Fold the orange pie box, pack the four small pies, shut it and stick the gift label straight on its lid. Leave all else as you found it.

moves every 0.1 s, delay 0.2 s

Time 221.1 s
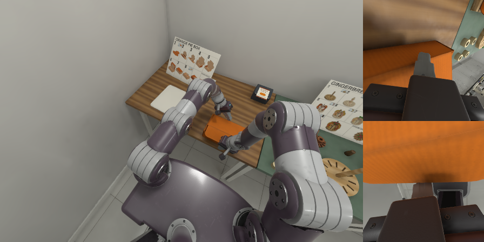C558 R557691328483595526583528452000e564570294 L579691373556576468566435462000e517602348

R508500516500500500500
R506503511
R503504506
R502503503
hold
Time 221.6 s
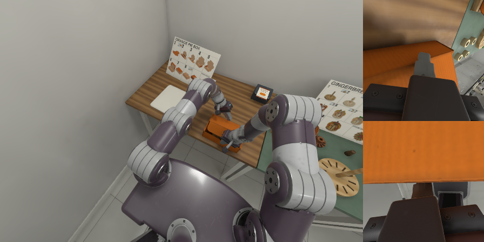C558 R561691335483595526583528451000e567571298 L579691373556576468566435462000e517602347

R501502502
hold
R501502503
R502502509
R503501514 L499503497
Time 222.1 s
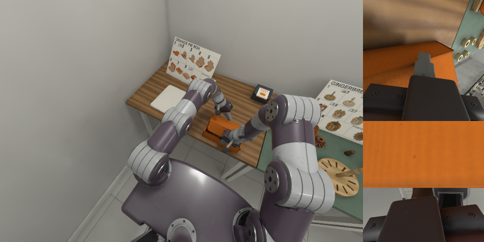C558 R562691336483595526583528452000e567571299 L579691373556576468566435462000e517602348

R502501514 L499498495
L498491493
R501502506 L497483490499500501500
R500502502500499500500 L496477487
L495476484
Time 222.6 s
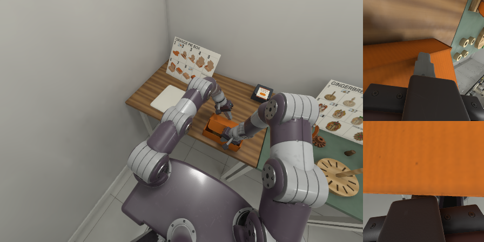C558 R562691339484595526583528451000e567571300 L579688372556577469566436462000e517599347

L492480482
L489483480
L489485480
L491494484
L493504487
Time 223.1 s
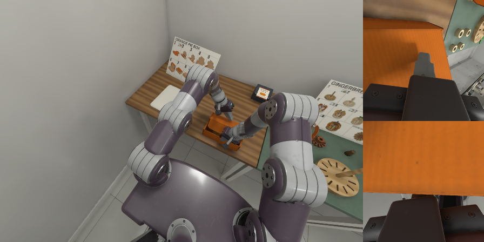C558 R563691340483595526583528452000e567572301 L575677363556577469567436462000e516583343

L495510490
L495513491
L494516489
R500500499 L495518489
R497491493 L496515491
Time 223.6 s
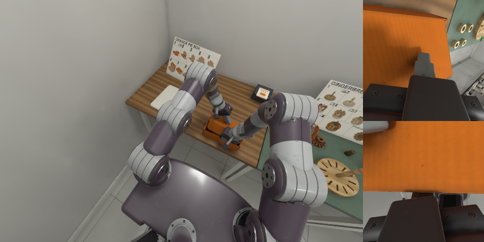C558 R562691339483595526583527452000e567572301 L572680358557577470566436462000e515580342

R495482485501500500500 L497512492
R504476473504501500500 L497510492
R517476462505501499500 L496509491
R530479461507502499500e518483459 L496508492e501504501
R538483465507503500500e525489460 L497509493e501504501
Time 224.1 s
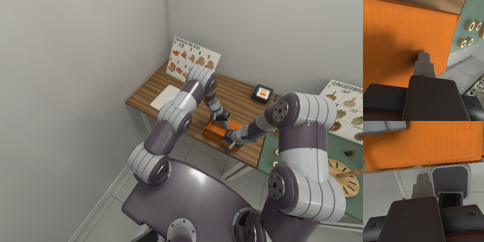C558 R563683330484594529583529452000e567565293 L570687354556577469567436462000e516583342

R545486474507509505500 L498509495
R548488484506515510522 L498507497
R549490493506516510500
R546492500506513507500 L499499499
R533495509503501496500 L499490499
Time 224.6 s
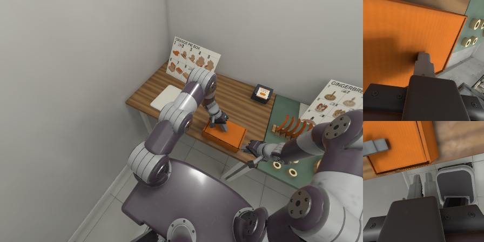C558 R587675317482588544571543444022e583558276 L568691352556577469567436462000e516586343

R521499517501489485500 L498481499
R513501524500484481500 L492476502500496500500
R512502527499483480500 L485476506500492500500
R512502529499483479500 L479482509500488500500
R512501529500483479500 L476489510501485500500
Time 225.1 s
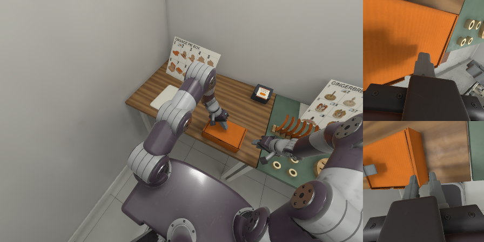C558 R602674325492588546583532454022e589560275 L566683353557577471569436465000e514579342

R512501529500483480500 L474492511501484500500
R513501529500483480500 L473492511501484500500
R513501529500482479500 L473492510501483500500
R512500529500482479500 L473493510501483500500
R512500530500483479500 L473493511501484501500
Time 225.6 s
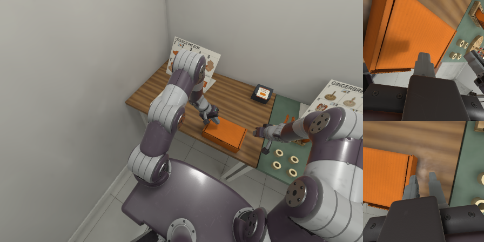C558 R609676341510589545599496484022e584565282 L552677359563577491576436485000e505569341

R512500530500483480500 L474492511501484501500
R512500530500483480500 L478494508501487500500
R512500530500483479500 L484495506500490500500
R512499530500482479500 L491497503
R512499530500482480500
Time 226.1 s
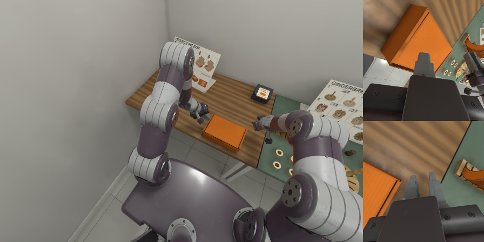C558 R616676358528582550590460517022e580576287 L539674364563577510577437507000e496563340

R512500531500482480500
R511499531500483480500e500526510
R511499530500483480500
R510499530501483481500
R508498525501486483500
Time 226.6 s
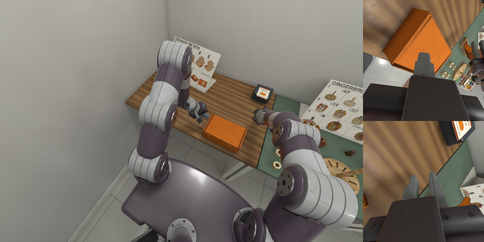C558 R622676375538571559559432543022e579590291 L538673365562578511577437509000e494561339

R506498517501489487500
R503498509501494493500
hold
hold
hold
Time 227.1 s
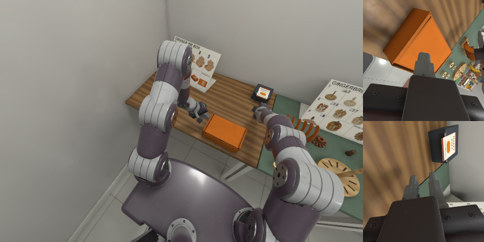C558 R626676385541562567532421553022e579601293 L538673365562578511577437509000e494561339

hold
B507500500
B520500500
B533500500
B542500500
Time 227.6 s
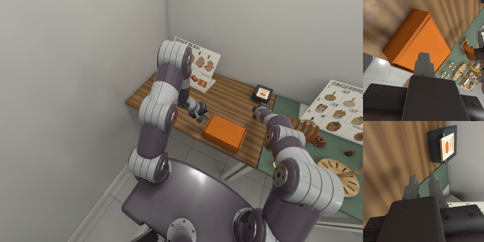C558 R626675386541561568532421552022e580602294 L538672366562577511577437509000e495562340

B547500500
R501500501 B548500500
B544500500
B535500500
B523500500
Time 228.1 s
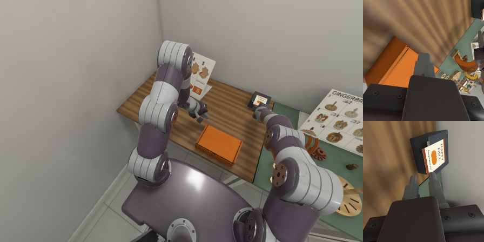C558 R626677385541562567532421553022e578602291 L537673365562578511577437509000e493562336

hold
hold
hold
hold
hold
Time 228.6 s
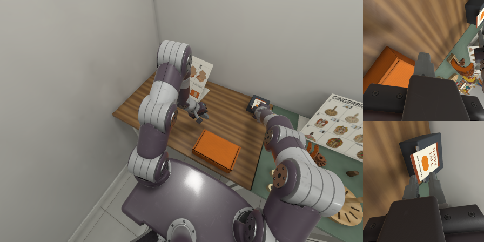C558 R626675385541561568532421552022e579601293 L537672364562577511577437509000e494561339

hold
hold
hold
hold
hold
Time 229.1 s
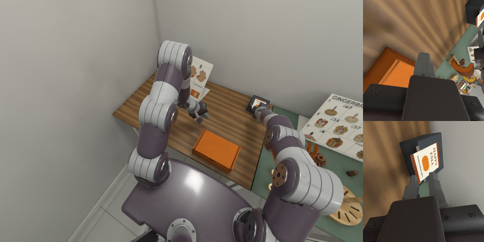C558 R626676385541561567532421552022e579602293 L538673365562578511577437509000e494561339

hold
hold
R500498499e499507497 Le500501501
Re498510496
R499498499501500500500
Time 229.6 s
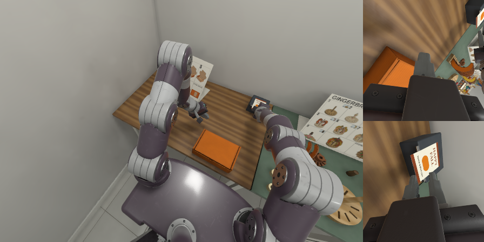C558 R626676386541562567532421552022e579602293 L538673365562578511577437509000e494562339

Re499509497 Le500501501
R500498500
Re499510496 Le501501502
R501498499501500499500
R501499499500497499500
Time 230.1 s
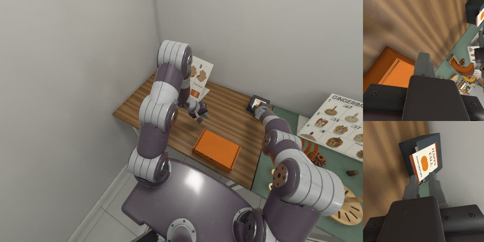C558 R626675386541562567533421552022e578605291 L538673365562578511577437509000e494561339

R501501498499494500500
R500504497499491501500
R500506497499488501500
R501508498502490499500e510503500 Le500501501
R501507499508496497500e499526489 Le501501501
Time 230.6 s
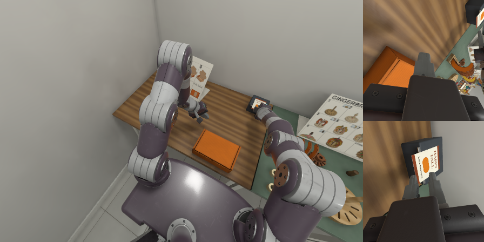C558 R626677385534563570527422557022e580606290 L538673365562578511577437509000e494561339

R500505499511501496500e492536483 Le501500501
R500504499512503495500e492529489
R501506498513504494500e495522495 Le500501500
R502508498513505493500e496521499 Le500501502
R502508499513506493500e496521504
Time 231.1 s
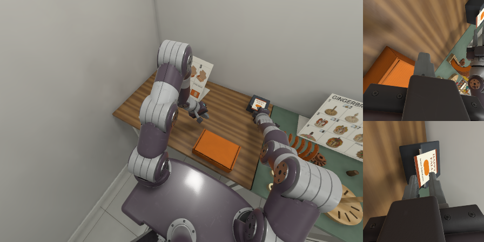C558 R626681386534549580520413545022e580615286 L538672365562578511577437509000e494561339

R502509500513506493500e496523506 Le500502500
R501509499513506493500e496526507 Le500501501
R500507499512506493500e496524508 Le502500502
R499505499510505495500e496520507 Le501501502
R498503499506503497500
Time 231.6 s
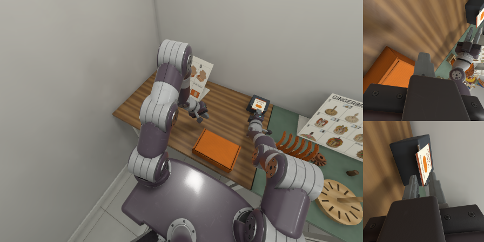C558 R628687386548524585511403521022e578627287 L538672365562578511577437509000e494561339

hold
hold
R501500502502500499500
R502501506503500499500e502510506
R503501509504500498500e504511509 Le500502499
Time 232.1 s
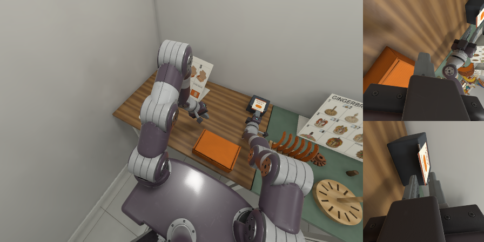C558 R628688386552515584508401513022e577633289 L538673365562578511577437509000e494561340

R504501511504500497500e504515510 Le500501501
R505501511504499498500e504515509 Le501500503
R505501510503499499500e505512509 Le502500502
R505500508e504509507 Le502501501
R504500506501500499500e502507505 Le501502501
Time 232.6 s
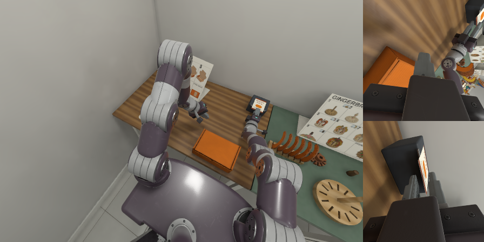C558 R630690392552507585504400506022e579640293 L538673365562578511577437509000e494561339

Re501505503
hold
hold
R500498499500500500478
hold
hold
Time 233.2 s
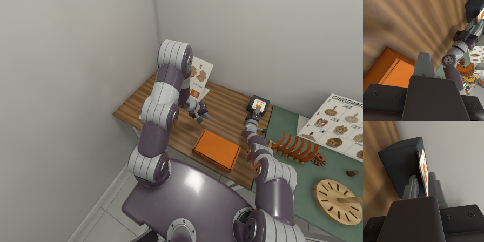C558 R631690395552506585503400505022e580643296 L538673365562578511577437509000e494561340

hold
hold
hold
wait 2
R499496498
R498491496e501482505
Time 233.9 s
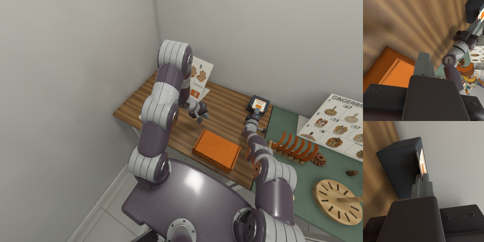C558 R632689395552505585502400505000e580643296 L538673365562578511577437509000e495561340

R497485494e502474507 Le501500501
R496480493
R496479493
R496479494
R496480494
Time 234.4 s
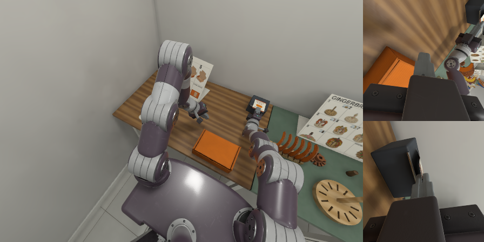C558 R630685393552506585503400505000e581633297 L538673365562578511577437509000e494562340

R494479491
R482481482499499501500
R469482473
R463485469499499500500
R461488468499499500500
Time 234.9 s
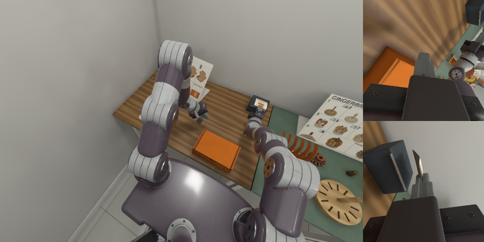C558 R626674387551507586504400506000e579617296 L538673365562578511577437509000e494562340

R460492469
R461497471
R459499471
R458499471
R458500472e472497489
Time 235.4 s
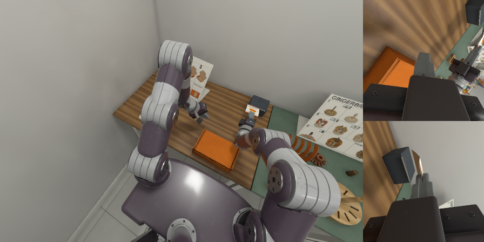C558 R604670370550509586505400508000e568602292 L538673365562578511577437509000e495562340

R459500472e471498490 Le499501500
R459500471
R461500472
R467500477
R475499483
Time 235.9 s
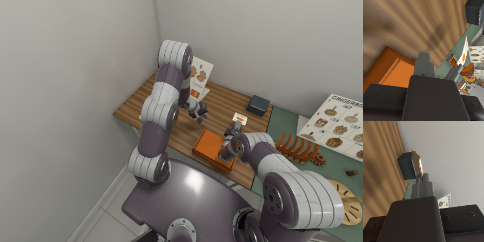C558 R581670355550509586505400508000e552599287 L538673365562578511577437509000e495561340

R487500490
hold
hold
R500499499500500499500
hold
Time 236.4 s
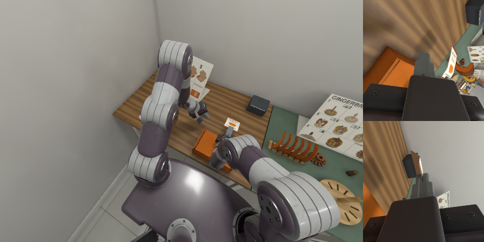C558 R570670347550509586505400508000e543598284 L538673365562578511577437509000e495561340

hold
B499500500
B492501500
B478501499
B463502498
